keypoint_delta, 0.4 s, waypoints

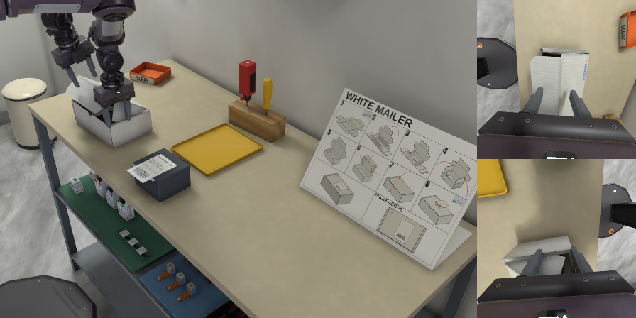R -364 794 1330, -2 100 5, -77 1 -63, 56. L -474 702 1427, 18 97 15, 73 -23 64, 53. Base. Camera 886, 1 58 82, 100 -1 0

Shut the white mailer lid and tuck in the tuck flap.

R500505500503501499495500494 L500526496506492514512500511 B500500500
